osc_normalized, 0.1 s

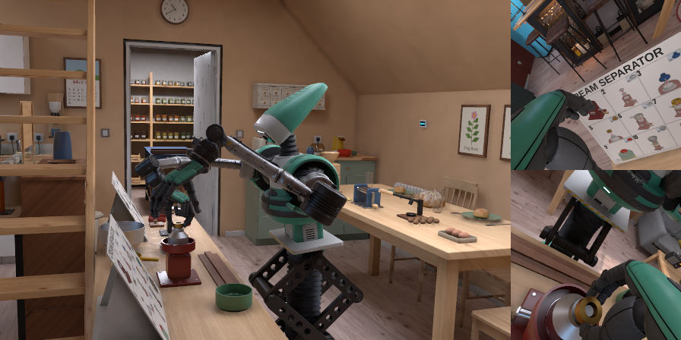R 440 7 204, 0 2 -100, -99 16 0, 31, tips 14 23 125, 24 69 126, 7 69 126, -10 40 66, -21 39 59. L 489 392 329, 0 0 -100, -98 -20 0, 96, tips 15 12 123, 21 -106 124, 4 -106 125, -13 -107 122, -28 -104 102. Base. Camera 627 1655 598, -26 -96 -12, -96 26 2

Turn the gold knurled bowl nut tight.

[0.001, 0.001, 0.002, 0.007, 0.005, -0.333, 0.69, 0.005, 0.030, -0.011, -0.002, -0.017, -0.004, 0.000, -0.017, -0.004, 0.000, 0.000, -0.006, 0.000, 0.000, 0.000, 0.000, 0.000, 0.000, 0.000, 0.000, 0.000, -1.00, 0.000, 0.000, 0.000, 0.000, 0.000, 0.000, 0.000, 0.000, 0.000, 0.000, 0.000, 0.000, 0.000, 0.000, 0.000, 0.000, 0.000, 0.000]
